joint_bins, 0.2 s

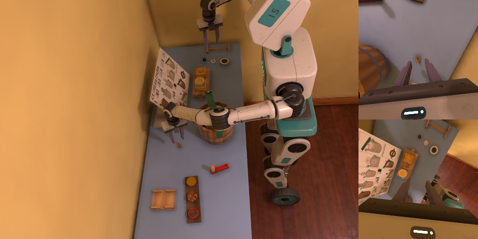R joints 122 61 -99 108 -69 104 124, 400 -299 338, 0 0 -100, -97 -25 0, 52. L joints 93 15 -119 53 -73 68 -30, 610 168 81, 4 2 -100, 90 43 5, 45. Torso joints 390. Base. Camera 291 1143 1590, 17 -58 -79, -98 -6 -16

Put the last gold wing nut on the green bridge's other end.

128 128 128 128 128 128 128 103 120 125 128 121 126 123 126 89 128 128 128 128
